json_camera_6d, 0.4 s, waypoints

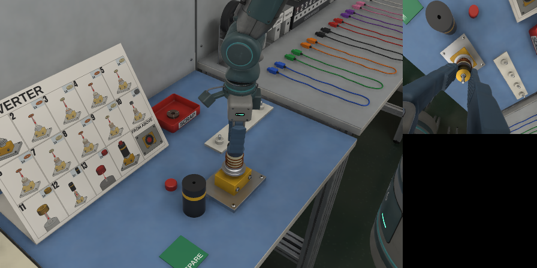R 78 10 939, 0 72 69, 3 -69 72, 26. Base. Camera 748, 1 -77 -64
{"arm": {"position": [0.078, 0.010, 0.939], "rotation": [-1.000, -0.024, 0.020, 0.031, -0.693, 0.721], "gripper": 0.026}, "base": [0.000, 0.000, 0.000]}

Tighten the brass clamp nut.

{"arm": {"position": [0.078, 0.010, 0.939], "rotation": [-0.999, -0.035, 0.023, 0.040, -0.692, 0.721], "gripper": 0.040}, "base": [0.000, 0.000, 0.000]}
